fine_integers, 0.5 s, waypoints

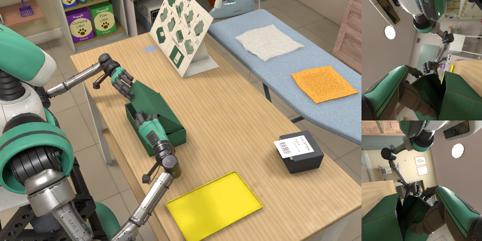R 422 -73 134, 45 79 -42, -46 61 65, 72, tips 15 4 125, 24 91 125, 6 91 125, -10 41 66, -22 40 60. L 429 105 129, 43 -81 -41, 47 58 -66, 92, tips 14 7 124, 23 -100 126, 6 -101 125, -10 -41 66, -21 -39 59. Base. Camera 131 -896 1026, 31 63 -71, 88 -47 -3
42154,-7276,13390,-2851,21952,11226,7222,1491,411,12450,2403,9141,12523,599,9127,12531,-979,4062,6622,-2162,3953,5961,42945,10550,12922,2959,21876,-11648,9222,1439,713,12444,2344,-9959,12598,608,-10057,12544,-984,-4056,6595,-2096,-3928,5940,0,0,0

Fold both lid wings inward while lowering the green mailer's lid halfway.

42113,-7379,13335,-2688,22064,10902,7087,1599,426,12446,2403,9134,12524,662,9117,12537,-1020,4020,6608,-2164,3955,5931,47937,13843,17475,4057,23482,-11279,9600,1560,862,12407,2386,-10295,12524,604,-10286,12482,-987,-4055,6602,-2064,-3934,5957,-6,0,4
